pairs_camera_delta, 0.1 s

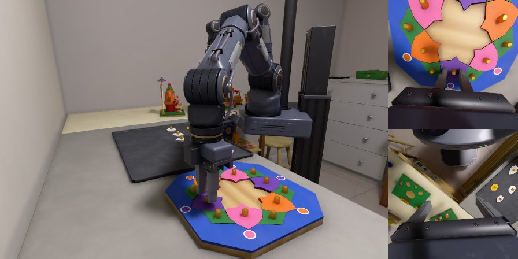R 108 -334 1257, 2 96 27, -30 27 -92, 110. L 27 135 479, 2 96 27, 52 22 -83, 28. Base. Camera 304, -2 -96 -27

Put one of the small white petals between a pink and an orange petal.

R: position x=+0 y=+0 z=+0 rotation rx=+0.0 ry=+0.0 rz=+0.1 | L: position x=+4 y=-18 z=+10 rotation rx=+0.0 ry=-2.4 rz=-0.7 | base forward=+0 left=+0 turn_left=+0.0
